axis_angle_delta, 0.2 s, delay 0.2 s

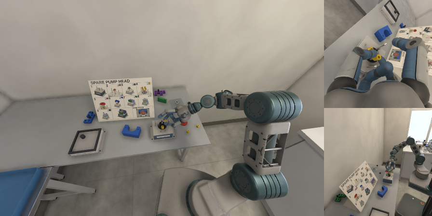R 395 229 989, -24 79 -57, 95 30 2, 11, tips 0 -16 157, 62 0 158, 0 14 158, 24 0 98. Base. Head 12 49. Camera 17 179 1544, 65 13 -75, 20 -98 0

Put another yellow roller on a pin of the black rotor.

position: 0.0 0.0 -0.3; gripper: 0.0; thumb: 0.0 0.6 -0.3; index: 0.0 0.0 0.0; middle: 0.0 -0.8 -0.4; ring: 0.0 0.0 0.0
base: 0.0 0.0 0.0
